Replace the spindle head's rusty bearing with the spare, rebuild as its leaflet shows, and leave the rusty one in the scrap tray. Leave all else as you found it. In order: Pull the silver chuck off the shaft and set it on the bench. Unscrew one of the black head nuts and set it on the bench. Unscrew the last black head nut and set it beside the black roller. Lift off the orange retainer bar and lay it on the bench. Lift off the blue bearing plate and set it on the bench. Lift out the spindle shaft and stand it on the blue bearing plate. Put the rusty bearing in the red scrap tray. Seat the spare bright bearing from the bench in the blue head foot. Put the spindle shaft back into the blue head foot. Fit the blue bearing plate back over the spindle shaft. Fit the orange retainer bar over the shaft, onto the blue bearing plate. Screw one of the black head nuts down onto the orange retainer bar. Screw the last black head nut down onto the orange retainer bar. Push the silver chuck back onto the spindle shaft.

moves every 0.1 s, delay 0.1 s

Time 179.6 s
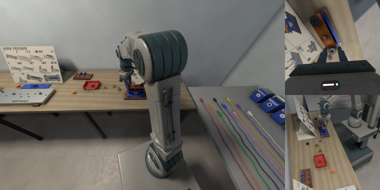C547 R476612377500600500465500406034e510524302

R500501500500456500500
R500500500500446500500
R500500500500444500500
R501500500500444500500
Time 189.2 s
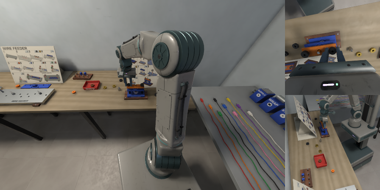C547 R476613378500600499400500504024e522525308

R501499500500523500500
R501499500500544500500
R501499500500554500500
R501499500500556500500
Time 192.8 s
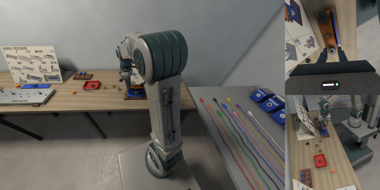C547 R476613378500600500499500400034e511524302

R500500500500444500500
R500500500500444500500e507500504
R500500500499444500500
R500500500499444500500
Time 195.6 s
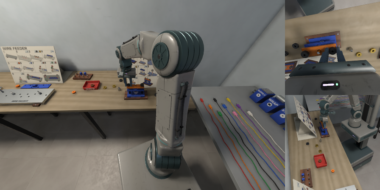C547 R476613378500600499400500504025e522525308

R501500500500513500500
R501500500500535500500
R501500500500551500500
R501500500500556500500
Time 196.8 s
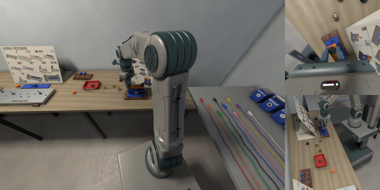C547 R476613378500600499546501589024e517525305

R501500499500556499500
R501500498500556499500
R501500498500556499500
R501499498500556499500
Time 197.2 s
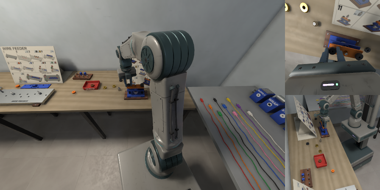C547 R476613378500600499597500526024e515524304

R501499498500557499500
R501499498500557499500
R501500498500556500500
R501500498499556500500
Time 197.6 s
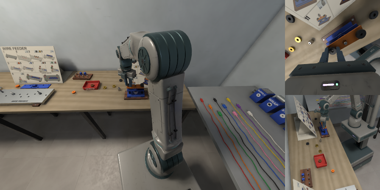C547 R476613378500600500583500445024e513524303

R500499498499556500500
R500499499499556500500
R500499499499556500500
R500499499500556500500
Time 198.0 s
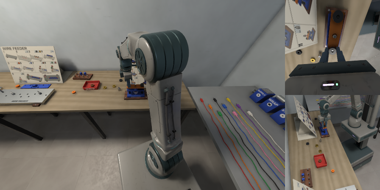C547 R476613378500600500515500401024e511524303

R500499499500553500500
R500500499499549500500
R500500499500542500500
R500499499500535500500
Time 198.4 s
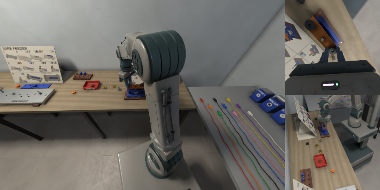C547 R476613378500600500443500418024e510524302

R500499500500524500500e502500501
R500499500500511500500
hold
hold
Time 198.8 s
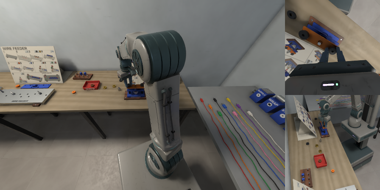C547 R476613378501600500423500437024e510524302

hold
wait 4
R500498500500505500500
R500498500500510500500
R500499500500512500500
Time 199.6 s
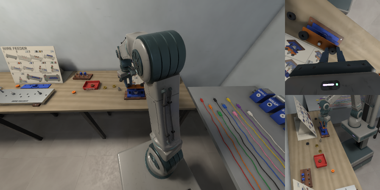C547 R476613378500600499420500440025e510524302

R501500500500512500500e492501497
R501499500500512500500e483501493
R500499500
R500499500500503500500
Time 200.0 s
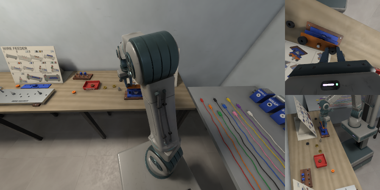C547 R476613378500600499411500454024e506525300

hold
hold
R500499500500501500515
hold
hold
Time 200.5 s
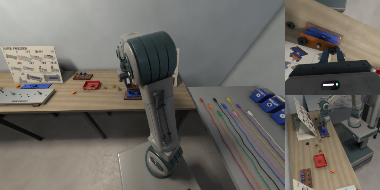C547 R476613378500600499411500454030e505525300

hold
R501494500
R501483500
R497480502500489500500e499500496
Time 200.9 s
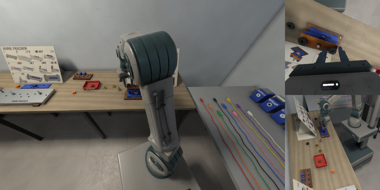C547 R476612378500600499411500455039e506525300

R491487505500471500500
R486498508500458500497
R486506510500452500500
R485512509500450500500
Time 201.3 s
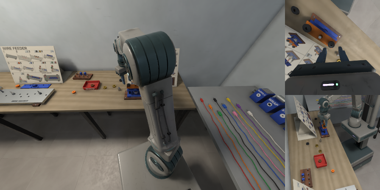C547 R473606380500600499433500426036e504525301

R485514509500449500500
R485513510500449501500
R485513510500450501500
R485513509500450500500
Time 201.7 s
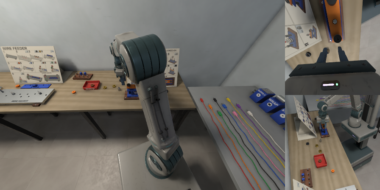C547 R466611384500600499503499400036e501528307

R485513509500450500500
R485513509500450500500
R485513510500449500500
R486512509500450501500
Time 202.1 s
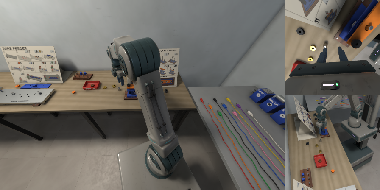C547 R460617388501600499570499429036e499532314

R486513509500451501500
R488513507500460500500
R492514505500474500500
R496511503500486500500
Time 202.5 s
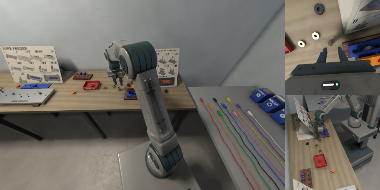C547 R454623391500600499600499490036e498536321

R499505501
hold
hold
hold
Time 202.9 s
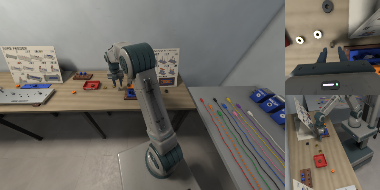C547 R453626392501600499600500503036e497537322

hold
hold
R500501500
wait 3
R500506500
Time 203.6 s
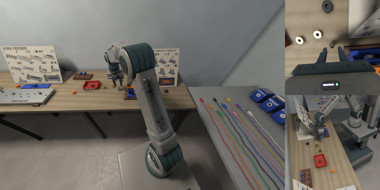C547 R453626392501600499600500503036e497537322

R500513500
R500520501
R500522501
R500519501
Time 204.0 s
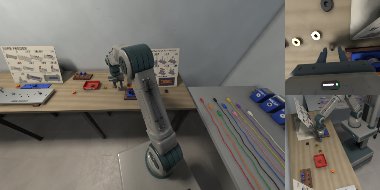C547 R453633392501600499600499503036e496538324

R500513500
R500507500
R500504500
hold
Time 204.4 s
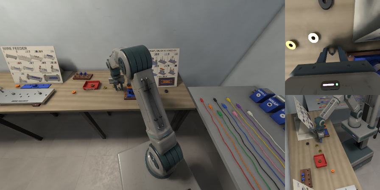C547 R453638392501600499600499503036e495540326

hold
R500500500500499500464
hold
hold
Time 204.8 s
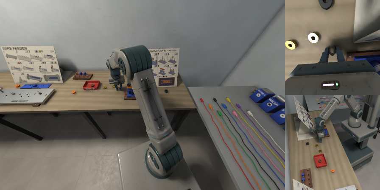C547 R453638392501600499600499504021e495540326

hold
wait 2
R500490500
R501478500
R504465499
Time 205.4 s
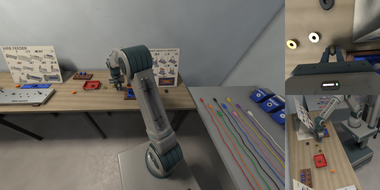C547 R453635392501600499600499504021e495540325

R507458497
R515456494
R524459490
R532465487
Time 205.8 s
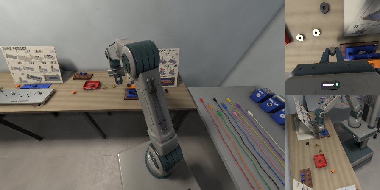C547 R458618390500600499600500504021e500534319

R538471485500501500500
R541477483
R542482482
R542490483
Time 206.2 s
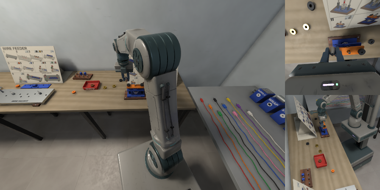C547 R474606384500600500600500503021e509527308

R539497484
R527506489
R512513495
R503511499
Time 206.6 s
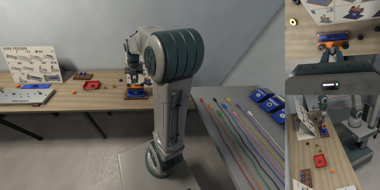C547 R488606378500600500600500503021e516523299

hold
hold
hold
R500500500
R500502500
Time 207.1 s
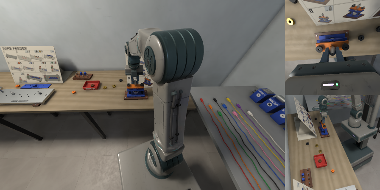C547 R488608378500600499600500503021e516523299

R500504501
R500505501
R500505500
R500505500
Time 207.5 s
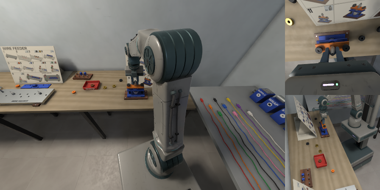C547 R488610378500600499600500503021e516523300

R500505500
R500505500
R500505500
hold
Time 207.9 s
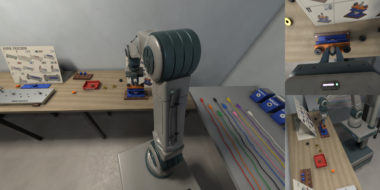C547 R488612378500600500600500503021e516523300

R500500500
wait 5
R500502500
R500505500
R500507500
R500508500
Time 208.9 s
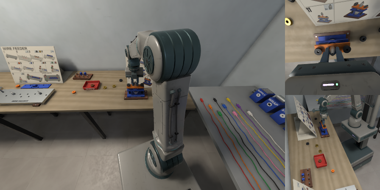C547 R488612379500600500600500503021e516523301

R500509500
R501509500
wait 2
R500506500
R500502500
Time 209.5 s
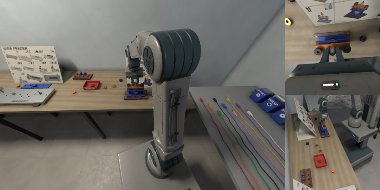C547 R488612379500600500600500503021e516523301

R500499500
R501497500
hold
hold
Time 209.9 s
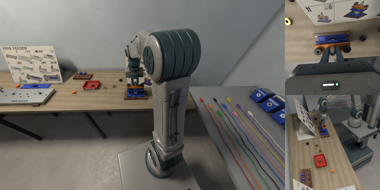C547 R488612378500600499600500503021e516523300

R500500500
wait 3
R500499500500500500514
hold
hold
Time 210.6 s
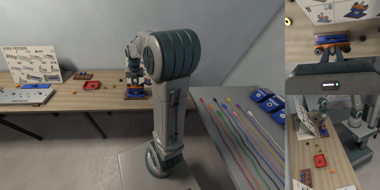C547 R488612378500600499600500503023e516523300

hold
hold
R500491500
R500480500
R500467499
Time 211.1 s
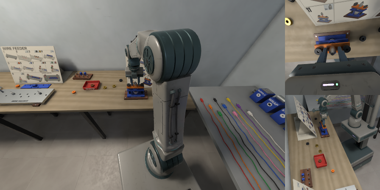C547 R488611378500600499600500503035e516523300

R501458497500500500540
R501455490500500500540
R500456480500500500540
R500462471500500500536
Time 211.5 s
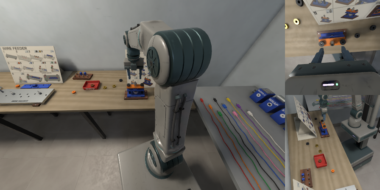C547 R488594376500600500600500503074e518521295

R501470466
R501483471
R500494479
R500500490
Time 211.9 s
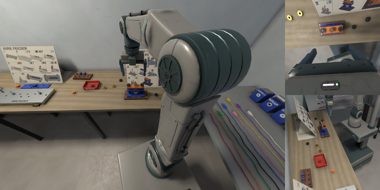C547 R489581364500600500600500503110e522519283

hold
hold
R500500500
hold
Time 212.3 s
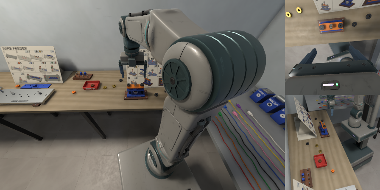C547 R489581361500600500600500503110e523519280

hold
hold
hold
hold
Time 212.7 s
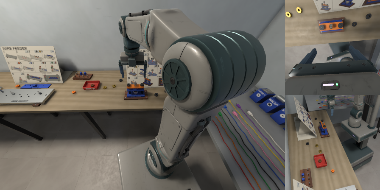C547 R489581361500600500600500503110e523519280

hold
hold
hold
hold
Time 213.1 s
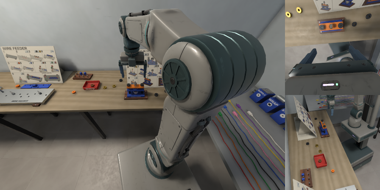C547 R489581361500600500600500503110e523519280

done
